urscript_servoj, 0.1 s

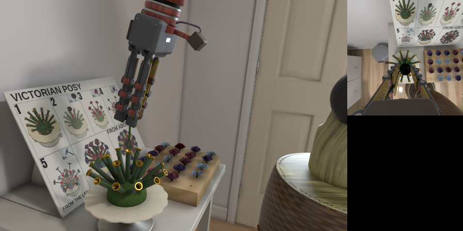R joints -19 -10 27 108 -12 44 40, 508 128 258, 25 -6 -97, -23 -97 0, 34. Torso joints 135. Base. Camera 368 641 390, 11 -96 -25, -99 -14 7
servoj([-0.3375, -0.1749, 0.4644, 1.8825, -0.2043, 0.7599, 0.7045])
rq_move(189)
set_torso([0.135])
set_base([0.000, 0.000, 0.0000])

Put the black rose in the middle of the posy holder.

servoj([-0.3382, -0.1714, 0.4688, 1.8818, -0.1996, 0.7426, 0.6935])
rq_move(196)
set_base([0.000, 0.000, 0.0004])
